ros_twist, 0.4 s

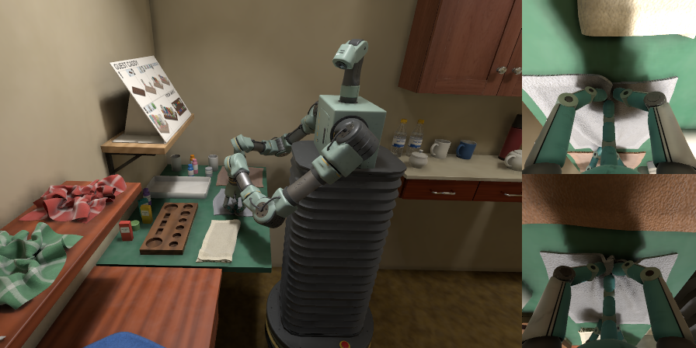R 431 -227 815, 0 12 -99, -87 49 6, 10, tips 0 -14 144, 10 7 143, -12 7 144. L 435 -43 815, 1 -12 -99, 86 51 -5, 11, tips 0 15 144, 10 -6 143, -11 -7 144. Base. Camera 350 1054 1511, -2 -90 -43, -100 0 4

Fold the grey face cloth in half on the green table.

right_twist: {linear: {x: -0.001, y: -0.003, z: 0.000}, angular: {x: 0.00, y: 0.00, z: 0.00}}
right_gripper: {position: 0.000}
right_thumb: {thumb_x: 0.000, thumb_y: 0.033, thumb_z: -0.016}
right_index: {index_x: -0.038, index_y: -0.023, index_z: -0.023}
right_middle: {middle_x: 0.038, middle_y: -0.022, middle_z: -0.023}
left_twist: {linear: {x: 0.001, y: 0.006, z: 0.001}, angular: {x: 0.00, y: 0.00, z: 0.00}}
left_gripper: {position: 0.000}
left_thumb: {thumb_x: 0.000, thumb_y: -0.036, thumb_z: -0.017}
left_index: {index_x: -0.042, index_y: 0.025, index_z: -0.027}
left_middle: {middle_x: 0.044, middle_y: 0.026, middle_z: -0.028}
cmd_vel: {linear: {x: 0.000, y: 0.000}, angular: {z: 0.000}}
